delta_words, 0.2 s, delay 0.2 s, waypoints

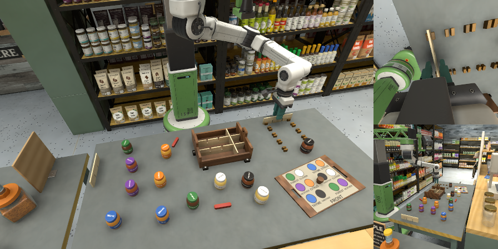R 406 643 769, 0 100 0, 17 0 -99, 22. Base. Camera 689, -4 66 75, 100 7 0

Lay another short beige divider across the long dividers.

R down 11 tipaway 0 close 22 B501500500
